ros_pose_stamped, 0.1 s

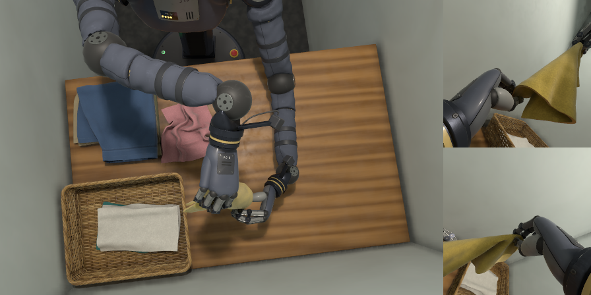R 644 120 471, 46 -31 -83, 89 14 44, 0, tips 17 54 119, 26 63 127, 4 62 127, -13 53 121, -27 55 109. L 694 178 249, 16 -97 16, -83 -22 -52, 0, tips 15 -39 124, 21 -51 126, 4 -47 125, -13 -47 122, -28 -49 109. Base. Camera 604 134 1169, -10 0 -100, -2 100 0
right_pose: {position: {x: 0.6436, y: 0.1203, z: 0.4712}, orientation: {x: 0.654, y: 0.699, z: 0.045, w: 0.285}}
right_gripper: {position: 0.0000}
right_thumb: {thumb_x: 0.0170, thumb_y: 0.0539, thumb_z: 0.1185}
right_index: {index_x: 0.0260, index_y: 0.0630, index_z: 0.1265}
right_middle: {middle_x: 0.0036, middle_y: 0.0621, middle_z: 0.1270}
right_ring: {ring_x: -0.0128, ring_y: 0.0533, ring_z: 0.1214}
right_little: {little_x: -0.0271, little_y: 0.0553, little_z: 0.1090}
left_pose: {position: {x: 0.6939, y: 0.1776, z: 0.2490}, orientation: {x: 0.360, y: -0.537, z: 0.694, w: 0.318}}
left_gripper: {position: 0.0000}
left_thumb: {thumb_x: 0.0150, thumb_y: -0.0385, thumb_z: 0.1243}
left_index: {index_x: 0.0207, index_y: -0.0507, index_z: 0.1256}
left_middle: {middle_x: 0.0045, middle_y: -0.0468, middle_z: 0.1248}
left_ring: {ring_x: -0.0127, ring_y: -0.0468, ring_z: 0.1218}
left_little: {little_x: -0.0278, little_y: -0.0492, little_z: 0.1093}
base: {forward: 0.0000, left: 0.0000, turn_left: 0.000}

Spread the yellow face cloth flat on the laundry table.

right_pose: {position: {x: 0.6444, y: 0.1160, z: 0.4669}, orientation: {x: 0.653, y: 0.704, z: 0.053, w: 0.276}}
right_gripper: {position: 0.0006}
right_thumb: {thumb_x: 0.0211, thumb_y: 0.0794, thumb_z: 0.1013}
right_index: {index_x: 0.0192, index_y: 0.0349, index_z: 0.1142}
right_middle: {middle_x: 0.0049, middle_y: 0.0451, middle_z: 0.1190}
left_pose: {position: {x: 0.6928, y: 0.1852, z: 0.2551}, orientation: {x: 0.374, y: -0.545, z: 0.683, w: 0.311}}
left_thumb: {thumb_x: 0.0221, thumb_y: -0.0819, thumb_z: 0.0974}
left_index: {index_x: 0.0187, index_y: -0.0249, index_z: 0.1116}
left_middle: {middle_x: 0.0052, middle_y: -0.0349, middle_z: 0.1176}
left_ring: {ring_x: -0.0127, ring_y: -0.0467, ring_z: 0.1218}
left_little: {little_x: -0.0278, little_y: -0.0494, little_z: 0.1093}
